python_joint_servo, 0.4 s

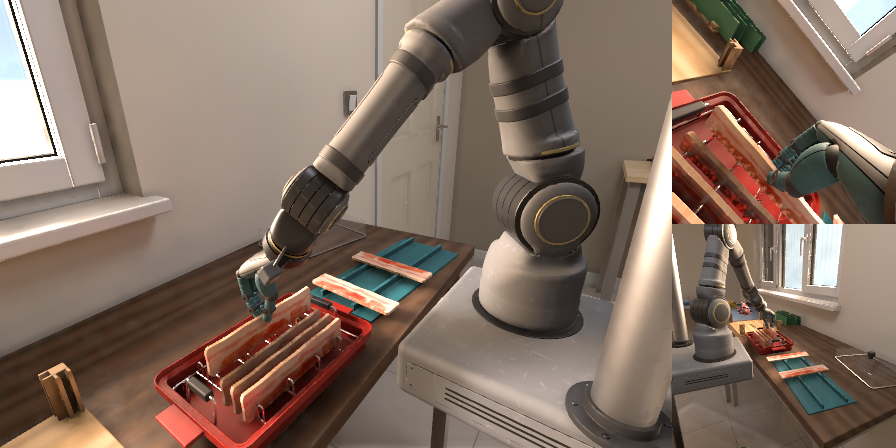R joints -36 10 15 129 -66 32 101, 362 257 106, 0 -2 -100, 100 7 0, 1, tips 13 30 104, 17 44 105, 3 44 105. Torso joints 551. Base. Camera -16 537 410, 60 -73 -34, -78 -62 -3
arm.servo_j([-0.628, 0.180, 0.263, 2.244, -1.155, 0.558, 1.770])
arm.gripper.move(0.001)
arm.move_thumb(0.013, 0.030, 0.104)
arm.move_index(0.017, 0.044, 0.105)
arm.move_middle(0.003, 0.044, 0.105)
torso.move(0.551)
base.move(0.000, 0.000, 0.000)

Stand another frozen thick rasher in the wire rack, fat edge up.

arm.servo_j([-0.658, 0.266, 0.232, 2.256, -1.321, 0.531, 1.946])
arm.gripper.move(0.000)
arm.move_thumb(0.014, 0.041, 0.101)
arm.move_index(0.017, 0.037, 0.102)
arm.move_middle(0.004, 0.040, 0.104)
